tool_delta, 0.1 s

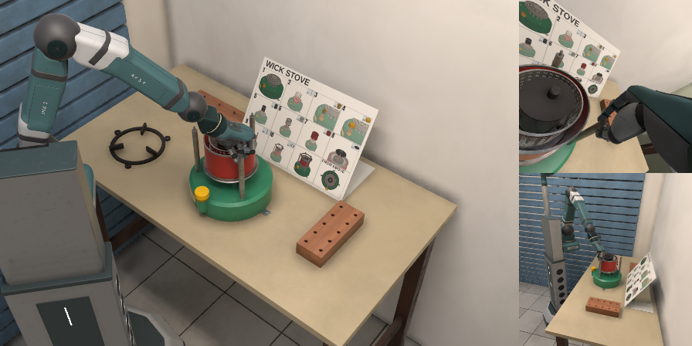R -51 1192 1277, 3 100 1, 98 -4 20, 1, tips 10 35 125, 20 58 126, 7 44 69. Base. Camera 1427, 0 70 71, 100 0 0

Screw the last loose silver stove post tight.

R500500500500500500499t509513496i498488496m500500500 B500500500
